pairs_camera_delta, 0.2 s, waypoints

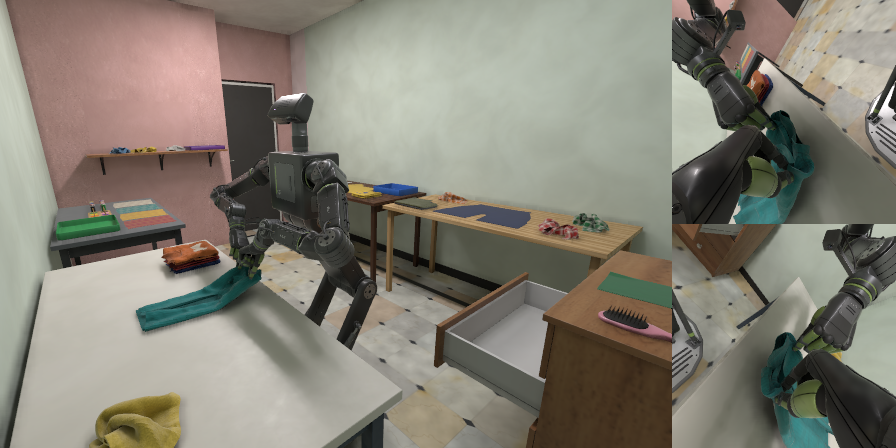R -384 163 1291, -24 97 9, 59 22 -78, 0, tips 14 44 124, 16 58 127, 7 45 63, -10 43 56, -22 42 51. L -313 185 1201, -24 97 8, 59 20 -78, 0, tips 14 -40 125, 16 -54 126, 6 -45 62, -10 -43 56, -22 -42 51. Base. Camera 1370, -2 -96 -27

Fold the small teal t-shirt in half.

R: position x=-7 y=-28 z=-12 rotation rx=+4.0 ry=+1.7 rz=-4.5 grip=+1 thumb thumb_x=+6 thumb_y=+38 thumb_z=-22 index index_x=+9 index_y=-42 index_z=-25 middle middle_x=+0 middle_y=+0 middle_z=+0 ring ring_x=+0 ring_y=+0 ring_z=+0 little little_x=+1 little_y=-1 little_z=+1 | L: position x=-6 y=-28 z=-12 rotation rx=+3.7 ry=+1.4 rz=-5.1 thumb thumb_x=+6 thumb_y=-38 thumb_z=-22 index index_x=+8 index_y=+41 index_z=-25 middle middle_x=+0 middle_y=+0 middle_z=+0 ring ring_x=+0 ring_y=+0 ring_z=+0 little little_x=+1 little_y=+0 little_z=+1 | base forward=+0 left=+0 turn_left=+0.0
